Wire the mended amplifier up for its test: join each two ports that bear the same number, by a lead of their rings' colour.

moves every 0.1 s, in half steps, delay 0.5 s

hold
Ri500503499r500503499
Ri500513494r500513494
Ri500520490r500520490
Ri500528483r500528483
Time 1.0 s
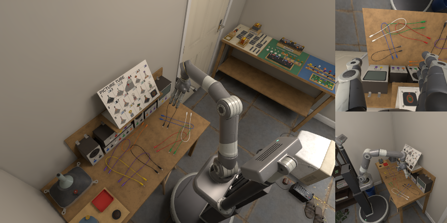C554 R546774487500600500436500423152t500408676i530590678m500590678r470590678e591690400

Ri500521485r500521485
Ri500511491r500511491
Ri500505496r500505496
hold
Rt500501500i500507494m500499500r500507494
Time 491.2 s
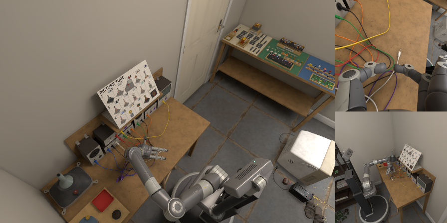C554 R493839411539577550589482459016t500476657i530621660m500516658r470623658e530798302

hold
hold
hold
hold
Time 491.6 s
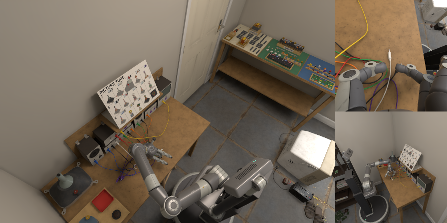C554 R506848412549579537571488431021t500477658i530625657m500521660r470624657e526804305

hold
R499502501
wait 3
R504504502
R508510506
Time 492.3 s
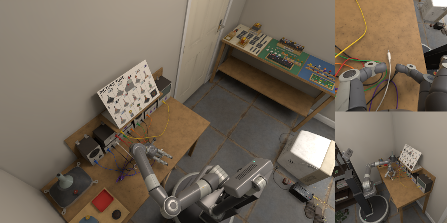C554 R506848413550579537571488430021t500477658i530625657m500521660r470625657e526804305

R512520510500498500500
R518528516
R523536519500496500500
R523542519
R518544514
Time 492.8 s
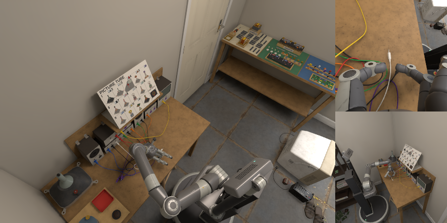C554 R506849413550579537571488430021t500477658i530625657m500521660r470625657e526805305

R508540509500498500500
R503528503
R501516501
R500508500
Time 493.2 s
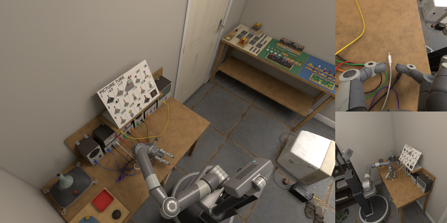C554 R509854416549579537572488431021t500477658i530625657m500521660r470625657e525809305

hold
R501506499
hold
Rt500503501m500496500
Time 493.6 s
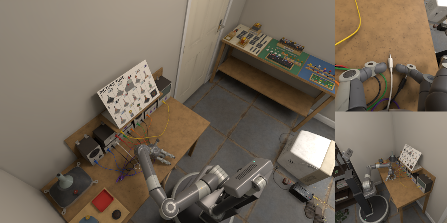C554 R512863418549579538573487433021t500477658i530625657m500521660r470625657e524814305

Rt500504501
Rt500504501m500496501
Rt500504501m500496501
Rm500495500
Rt500503501m500495500
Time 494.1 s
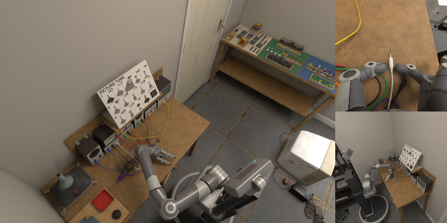C554 R512864419548579538573488433020t500477657i530625657m500521660r470625657e524815305

Rt500504501m500495500
Rt500504500m500495500
Rt500504500m500500499
Rt500503498i500499501m500494496r500499501
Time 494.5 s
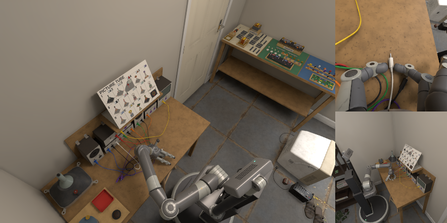C554 R512864419548579539573488433013t500480657i530625657m500516660r470625657e524815305

Ri500496503m500493496r500496504
Rt500504498i500495505m500492496r500495504
Ri500494505m500491496
Rt500505498i500495504r500497503
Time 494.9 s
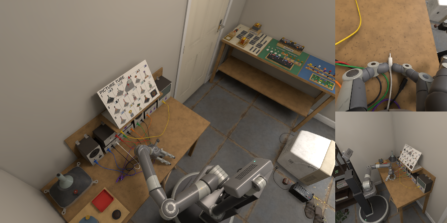C554 R512864419548579538573488433005t500483658i530625657m500511661r470625657e524815305

Rm500490495r500495504
Rt500506497i500496503r500494505
Rt500507497m500489494r500496503
hold
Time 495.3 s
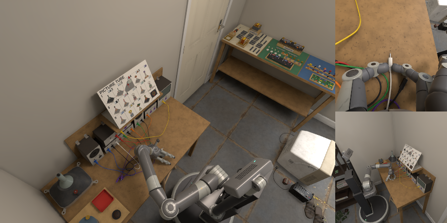C554 R512864419548579538573488433005t500483657i530621660m500511660r470622660e524815305

Rt500508496i500498501m500487493r500496503
Ri500498501r500495504
Rt500509496i500498501m500486492
hold
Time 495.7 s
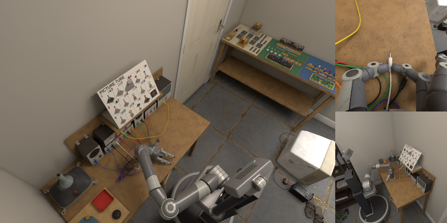C554 R512864419548579538573488433004t500483658i530616664m500510660r470619662e524814305

Rt500510495i500498501m500484491r500496503
hold
Rt500511494i500498501m500483490r500496503
hold
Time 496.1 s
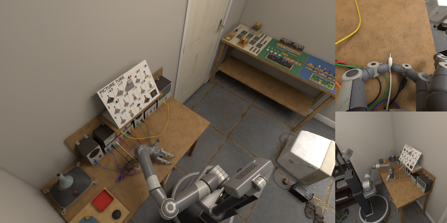C554 R512864419549579538573487433004t500483658i530613666m500510660r470618662e524814305

Rt500512493i500499501m500481488r500495504
hold
Rt500513493i500498502m500480487
Rr500497503
Rt500514492m500479486
R501506499501500501500
Rt500515492i500498501m500478485
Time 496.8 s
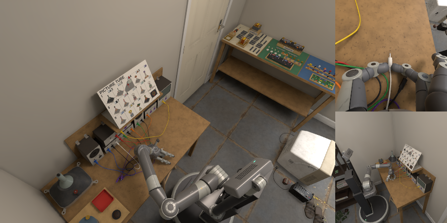C554 R512863419549579538573487433004t500483658i530610668m500510660r470618663e524814305

Rt500515491m500477484
hold
Rt500516490i500498501m500476483r500496503
hold
Rt500517490i500508495m500475483r500506495
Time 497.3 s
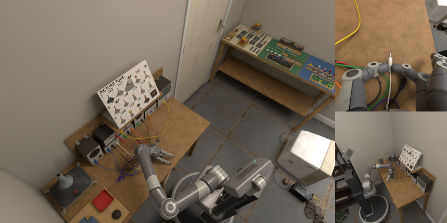C554 R512863418549579538573487433004t500483658i530608670m500510660r470617664e524814305

Ri500519486r500512490
Ri500518486r500515486
Ri500513489m500474482r500509491
Ri500506495r500500499
Rr500496504
Rr500493507
Rr500493507
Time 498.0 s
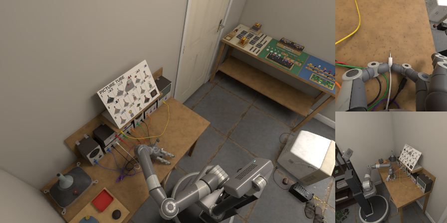C554 R512863418549579537573487433004t500483658i530609668m500510660r470619662e524814305

hold
hold
R501494499
R500480500
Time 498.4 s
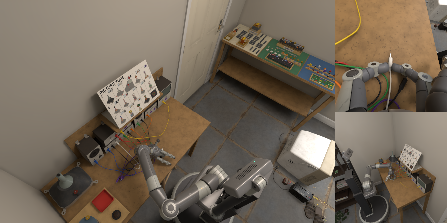C554 R512863418548579538573488433004t500483658i530626655m500510660r470627654e524814305

R489456500499492499500
R475438496497484497500
R456438494497472497500
R437448493496462496500
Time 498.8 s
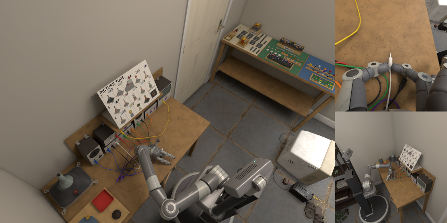C554 R512863418548579538573488433004t500483658i530626655m500510660r470621661e524814304

R427458491496458496500
R422466492497456494500
R421472491497454494500
R421474491496452493500
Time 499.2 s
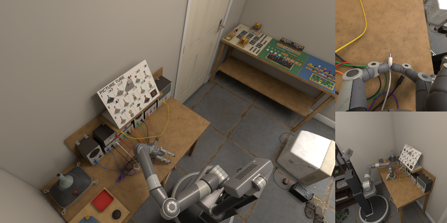C554 R510855418547579540577487437004t500483659i530626655m500510661r470620661e525808304

R423476490499452493500
R421476491500454494500
R421476491500454494500
R422476492499454493500
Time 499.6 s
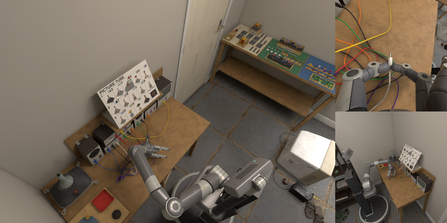C554 R494845417535579551592482464004t500483659i530626655m500510661r470620661e528800303

R421478494500454494500
R421480494500452494500
R422478495502452493500
R421478497503454494500
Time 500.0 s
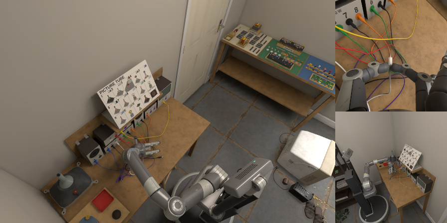C554 R478840415522578559597476495004t500483659i530626655m500510661r470620661e531795303

R419482501503454497500
R421486505503454497500
R426494511503458497500
R436504518503466497500
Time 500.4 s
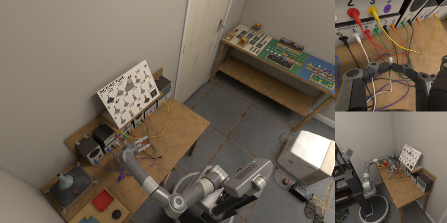C554 R458834413503577563589469533004t500483659i530626655m500510661r470620661e531788305

R457510521501478499500
R477512519501490501500
R492508512
hold
